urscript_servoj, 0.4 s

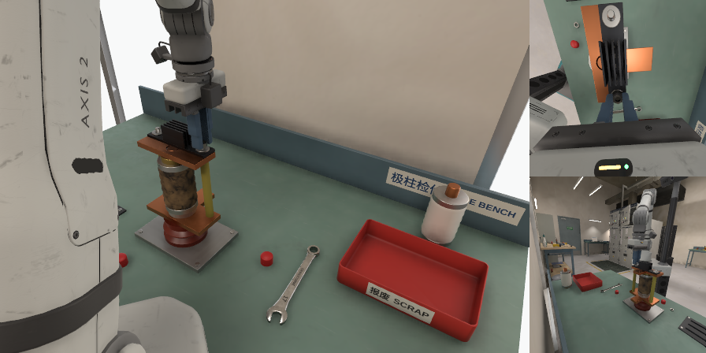R joints -70 24 104 0 52 -59, 231 479 266, 0 -1 -100, 77 64 0, 16. Torso joints 526. Base. Camera 162 -135 594, 25 79 -56, 95 -30 0
servoj([-1.2303, 0.4109, 1.8229, -0.0081, 0.9114, -1.0248])
rq_move(218)
set_torso([0.526])
set_base([0.000, 0.000, 0.0000])

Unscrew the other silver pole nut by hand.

servoj([-1.2329, 0.4105, 1.8206, -0.0086, 0.9155, -1.9308])
rq_move(255)
